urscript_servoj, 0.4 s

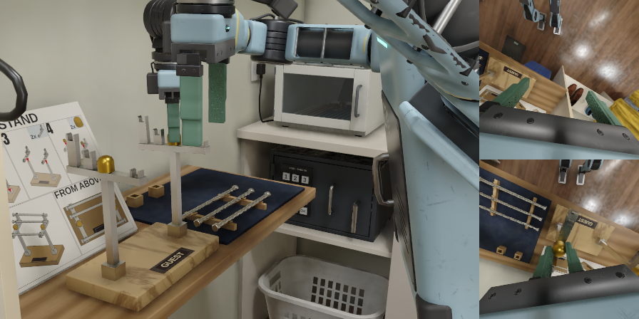R joints 99 32 -79 97 91 -100 48, 465 -139 233, -2 1 -100, -29 96 2, 25. L joints 140 51 -106 127 -61 88 -108, 321 206 334, 0 0 -100, 0 100 0, 110. Torso joints 504. Base. Camera 181 787 462, 16 -95 -28, -98 -17 2
servoj([1.7203, 0.5579, -1.3793, 1.6950, 1.5830, -1.7429, 0.8456]) # right
rq_move(198) # right
servoj([2.4452, 0.8836, -1.8415, 2.2131, -1.0729, 1.5407, -1.8774]) # left
rq_move(0) # left
set_torso([0.504])
set_base([0.000, 0.000, 0.0000])

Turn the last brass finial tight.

servoj([1.7207, 0.5598, -1.3834, 1.6943, 1.5859, -1.7366, 1.6816]) # right
rq_move(255) # right
set_base([0.000, 0.000, -0.0002])
